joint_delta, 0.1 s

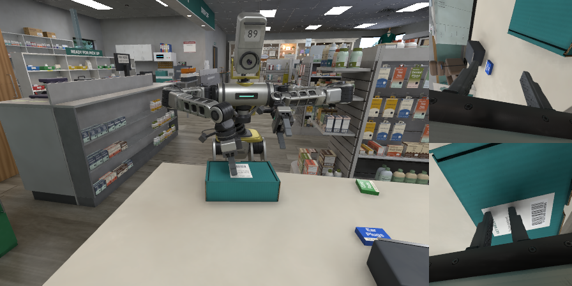R joints 96 29 -98 74 -77 76 -43, 546 -120 97, 4 21 -98, -100 7 -2, 27. L joints 98 35 -96 128 38 -86 4, 482 81 182, 82 -5 -57, -57 3 -82, 70. Torso joints 340. Base. Camera 1216 -219 446, -94 4 -35, 5 100 0

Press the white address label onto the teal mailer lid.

R492492498494496493502500 L499501499499499502499500 B500500500
